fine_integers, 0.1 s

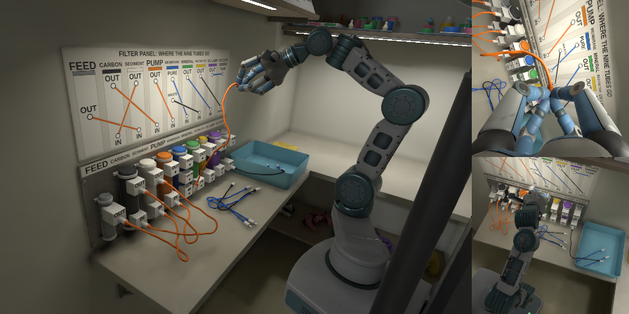R 539 13 1331, 74 35 -57, 61 -71 35, 3, tips 0 -14 155, 14 0 155, 0 7 152, -9 0 152. Base. Camera -102 664 1472, 64 -65 -40, -68 -72 8
53886,1285,133060,-25127,-11945,-14544,250,0,-1443,15487,1428,0,15515,0,707,15194,-879,0,15229,0,0,0

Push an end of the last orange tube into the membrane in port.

53880,1289,133066,-25122,-11936,-14547,0,0,1647,13100,-3042,0,11224,0,-3026,11522,2900,0,11541,-2,0,1
